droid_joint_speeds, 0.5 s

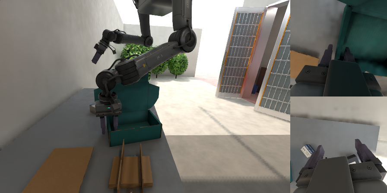R joints -26 23 -10 127 -12 -66 34, 374 -228 275, 52 3 -85, 5 -100 0, 94. L joints -11 7 10 81 -24 -69 -77, 327 332 48, 0 0 -100, -100 0 0, 36. Torso joints 679. Base. Camera 360 835 362, -32 -89 -32, -94 33 5

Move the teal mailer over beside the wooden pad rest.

[0.00, 0.00, 0.00, 0.00, 0.00, 0.00, 0.00, 0.00, 0.01, 0.00, -0.01, -0.02, 0.01, 0.01, 0.00, 0.93, 0.000, 0.000, 0.000, 0.000]
